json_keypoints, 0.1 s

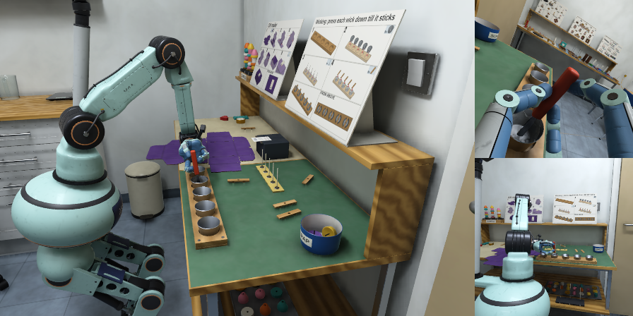R 312 -99 107, 0 -100 4, -100 0 -1, 27, tips 0 -11 147, 21 17 148, -23 13 148. Base. Camera 249 -1064 503, 19 91 -38, 98 -21 -1
{"arm": {"points": [311.3, 21.4, 103.0, 335.2, -98.4, 107.6, 288.4, -98.6, 107.1], "thumb": [0.0, -11.1, 146.8], "index": [20.6, 17.0, 147.8], "middle": [-23.2, 12.8, 148.0]}, "base": [0.0, 0.0, 0.000]}

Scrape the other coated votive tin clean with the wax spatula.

{"arm": {"points": [306.5, 19.4, 102.5, 322.9, -100.5, 106.4, 290.7, -100.6, 106.2], "thumb": [0.0, 7.6, 135.1], "index": [16.0, 0.6, 143.5], "middle": [-18.3, 0.8, 144.5]}, "base": [0.0, 0.1, 0.000]}
